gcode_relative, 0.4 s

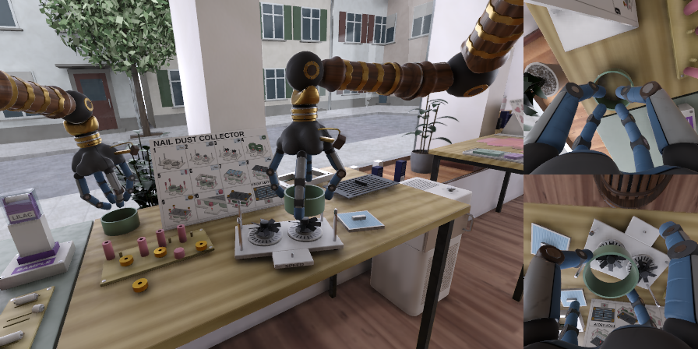R 462 -159 136, 0 0 -100, 71 70 0, 95, tips 0 -56 179, 116 0 177, 0 58 179, -116 0 177. L 844 264 94, 5 -13 -99, -94 -33 0, 33, tips 0 26 178, 26 0 179, 0 -26 179, -26 1 179. Base. Camera 8 219 378, 83 -47 -31, -51 -86 -6

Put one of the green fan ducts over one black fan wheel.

T1 G91 G1 X-0.7 Y0.3 Z-40.9 A0.0 B0.0 C0.0 S80.0
T2 G91 G1 X0.0 Y0.0 Z0.0 A0.0 B0.0 C0.0 S32.6
